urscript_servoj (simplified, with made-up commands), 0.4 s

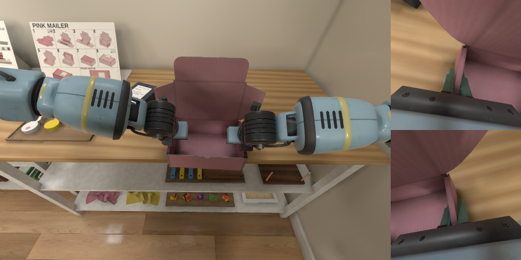R joints 121 36 -110 112 -129 69 -89, 562 -155 27, 53 -3 -85, -5 -100 0, 9. L joints 130 21 -118 103 -117 60 -90, 573 76 34, 49 -3 -87, -6 -100 0, 10. Torso joints 385. Base. Head 0 47. Camera 199 0 468, 68 0 -73, 0 -100 0
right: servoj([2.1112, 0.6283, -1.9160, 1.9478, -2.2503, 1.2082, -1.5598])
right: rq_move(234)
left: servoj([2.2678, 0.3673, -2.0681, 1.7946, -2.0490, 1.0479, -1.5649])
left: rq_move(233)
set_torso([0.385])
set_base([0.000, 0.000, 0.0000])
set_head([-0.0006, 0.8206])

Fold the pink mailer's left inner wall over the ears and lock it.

right: servoj([2.0903, 0.6406, -1.9338, 1.9554, -2.3157, 1.1831, -1.5449])
right: rq_move(254)
left: servoj([2.2260, 0.3693, -2.0989, 1.7977, -2.1746, 1.0348, -1.4823])
left: rq_move(238)
set_torso([0.384])
set_base([0.000, 0.000, -0.0005])
set_head([-0.0020, 0.8193])
